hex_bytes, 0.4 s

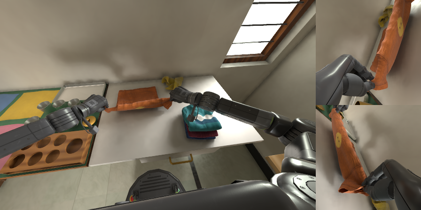R 89 461 426, -20 85 48, -79 -43 43, 0, tips 13 45 123, 22 51 126, 2 50 127, -12 47 122, -27 49 109. L -294 461 369, -15 86 48, -55 33 -77, 0, tips 16 -40 125, 22 -53 127, 2 -49 125, -12 -47 122, -28 -49 110. Base. Head -8 48. Camera 1382, 0 77 64, 100 -1 0

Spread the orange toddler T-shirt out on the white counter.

9C864785887584778BFFE80080080080080080080080080080080080080080080099E9DB8657DD86884BFFB800800800800800800800800800800800800800800800800800800800800
